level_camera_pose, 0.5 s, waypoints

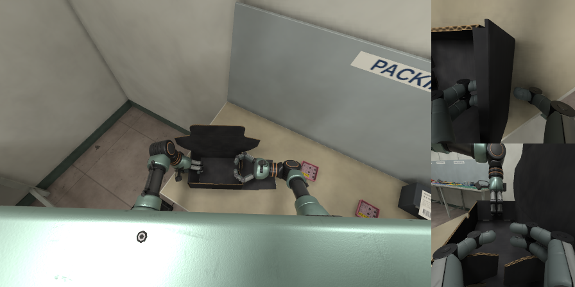R 79 749 285, -98 16 15, 13 -11 99, 20, tips 0 -19 129, 12 18 131, -12 18 131. L -104 811 285, 37 93 -1, -93 37 3, 40, tips 0 25 129, 12 -33 131, -12 -33 131. Base. Head 2 62. Camera 1629, 0 88 47, 100 0 0
R520687321402516515513489599020t500500500i500500500m500500500 L474703321537593499407537503040t500500500i500500500m500500500 B500500500 E500500

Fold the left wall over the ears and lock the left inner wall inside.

R520690320402514515513489599021t500500501 L475703322536593499407536503041t500503500i500502500m500500501
